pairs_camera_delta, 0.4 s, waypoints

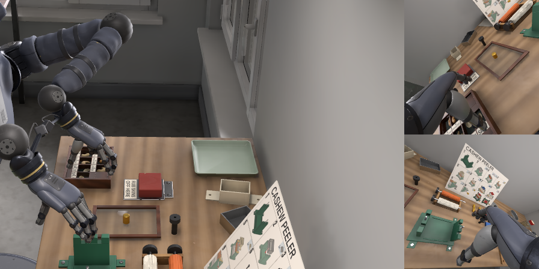R -288 193 1426, -6 86 50, 97 17 -17, 96, tips 15 -12 123, 21 106 124, 4 106 125, -13 107 122, -28 104 102. L -309 92 1866, -6 86 51, -99 -12 8, 96, tips 15 12 123, 24 -106 124, 6 -106 125, -10 -40 66, -21 -39 60. Base. Camera 1121, 6 -86 -51

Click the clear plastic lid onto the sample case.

R: position x=+0 y=+0 z=+0 | L: position x=+18 y=+13 z=-20 rotation rx=-0.5 ry=+7.3 rz=+4.3 grip=-14 thumb thumb_x=+0 thumb_y=-11 thumb_z=+1 index index_x=+0 index_y=+12 index_z=+1 middle middle_x=+0 middle_y=+12 middle_z=+0 ring ring_x=+0 ring_y=+0 ring_z=+0 little little_x=+0 little_y=+0 little_z=+0 | base forward=+0 left=+0 turn_left=+0.0
